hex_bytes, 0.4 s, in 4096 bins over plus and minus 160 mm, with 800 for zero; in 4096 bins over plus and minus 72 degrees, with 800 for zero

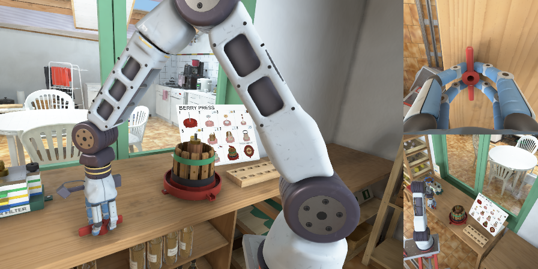R -236 417 518, 0 100 1, -61 -1 79, 7, tips 19 -12 146, 18 11 146, -18 11 146, -18 -11 146. Camera 437, 2 28 96, 100 -7 0

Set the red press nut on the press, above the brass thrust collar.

7ED80678C800800800FFF8007EE80C80081E81980080B8108007EB812
